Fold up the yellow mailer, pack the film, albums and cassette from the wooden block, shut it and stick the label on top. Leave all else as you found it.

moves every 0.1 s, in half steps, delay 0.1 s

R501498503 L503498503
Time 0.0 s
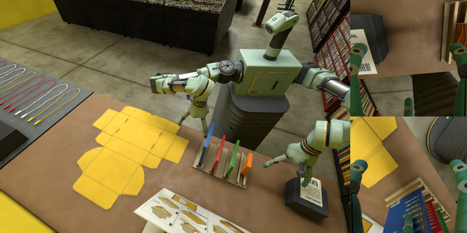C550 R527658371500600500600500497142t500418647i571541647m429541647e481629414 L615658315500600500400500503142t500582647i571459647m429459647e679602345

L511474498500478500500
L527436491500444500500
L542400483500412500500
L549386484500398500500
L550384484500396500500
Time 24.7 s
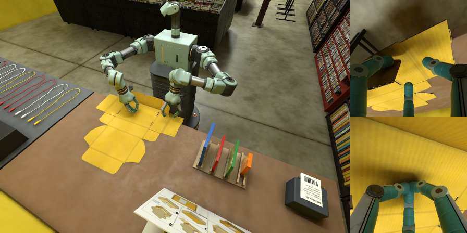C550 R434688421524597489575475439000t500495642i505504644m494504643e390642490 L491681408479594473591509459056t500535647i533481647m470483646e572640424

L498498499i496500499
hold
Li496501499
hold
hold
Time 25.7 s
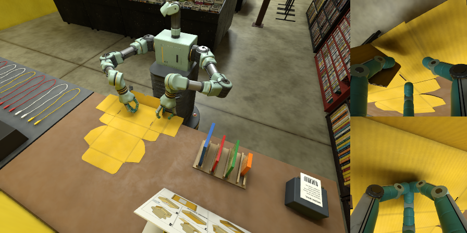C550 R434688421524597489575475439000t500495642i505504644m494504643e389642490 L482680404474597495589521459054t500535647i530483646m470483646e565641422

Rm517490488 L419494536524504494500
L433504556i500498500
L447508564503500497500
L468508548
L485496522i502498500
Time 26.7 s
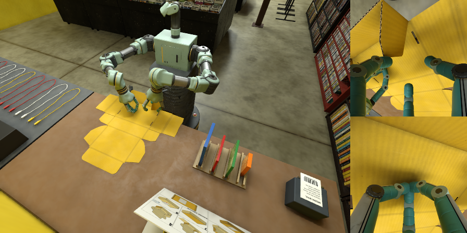C550 R434688421524596489575474440000t500495642i505504644m494504643e389642490 L467668409474596509588527460067t500542647i536478647m465480646e546634421

R507472515540500485500t500494505i504501503m496501504 L537490375489506543500i502500500
R519468541548502479500t500497502i497497498m502498499 L538502373487506546500
R529476566546502478500t500496503i503502502m497502502 L538506378487506546500
R530498575536500483500m498501501 L532524395490506545500
R524516562526500488500 L520546416493506542500
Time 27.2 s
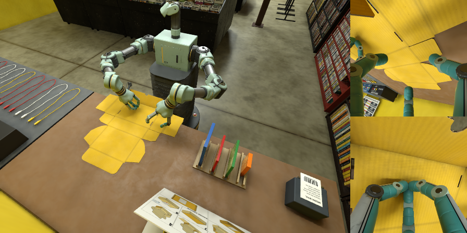C550 R437685429535592515572484433002t500490645i507504645m492504645e394638486 L474667381444583504573551453078t500547647i541476647m460477646e558641421

R514526539 L508572450500506534500
R507530522 L494580481504504525500
R502520511 L476560508503502514500
L458528521e473540503
Rm496501503 L447504528e466522500
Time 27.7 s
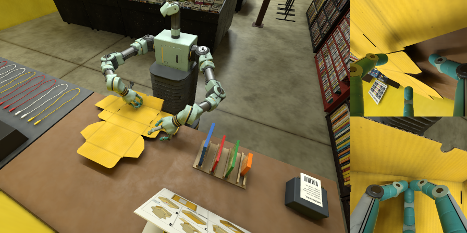C550 R440689436538590523572486432003t500490646i509506646m494505644e392642488 L474681373429570507559565452078t500547647i541476647m460477646e560655422

R499502502t500495500i505502500m490504503 L447496528
R495480490495500502500t500494501m488505504 L463498521
R492458474485500507500t500498501i500499500m493502503
R488458451462500518500t500506499i492496497m502497500
R489476436444498524500t500516493i481490490m518489490
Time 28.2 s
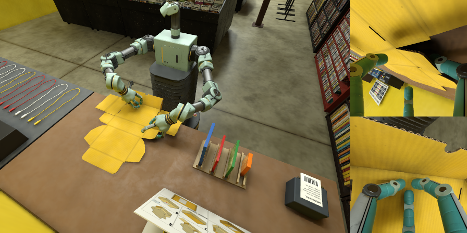C550 R439685433536591518572485432013t500486647i512506646m487507647e392641488 L465681377428570506559565452078t500548647i541476647m460477646e555658422

R490504441442498526500t500522487i474485480m528484479
R491524454455500520500t500497502i503502503m498502502
R496542477472500511500
R497544490i504503503
R500536500495500502500m498501501
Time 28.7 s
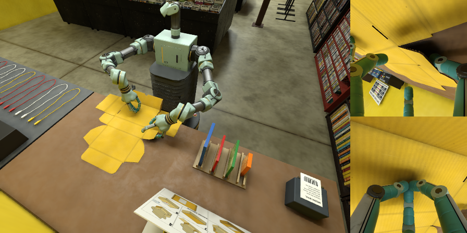C550 R437688421522597486576474440001t500493644i508505646m492505646e390641490 L465681377428569506559565452079t500548647i541476647m460477646e555658422

Rt500494503 L497498501
Rt500493504 Lt500499499
Rt500492504i502499501m497499501 Lt500498499
Rt500491505
Rt500490505
Rt500489506m496499502 Lt500499500
